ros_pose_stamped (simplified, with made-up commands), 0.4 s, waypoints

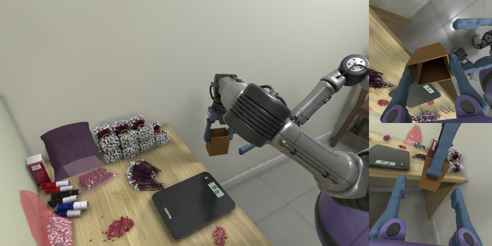R 446 267 67, 30 93 -20, 95 -30 3, 100. L 468 338 98, 0 0 -100, -33 -94 0, 74. Camera -54 796 649, 70 -42 -59, -50 -87 2
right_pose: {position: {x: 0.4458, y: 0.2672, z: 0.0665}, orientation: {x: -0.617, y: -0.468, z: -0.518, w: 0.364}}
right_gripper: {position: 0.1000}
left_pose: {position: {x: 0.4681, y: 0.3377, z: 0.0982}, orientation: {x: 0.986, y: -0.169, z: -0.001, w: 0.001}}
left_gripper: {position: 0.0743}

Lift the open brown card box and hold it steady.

right_pose: {position: {x: 0.4614, y: 0.3172, z: 0.0608}, orientation: {x: -0.626, y: -0.441, z: -0.525, w: 0.371}}
left_pose: {position: {x: 0.4645, y: 0.3293, z: 0.0972}, orientation: {x: 0.986, y: -0.169, z: -0.001, w: 0.002}}
left_gripper: {position: 0.0720}
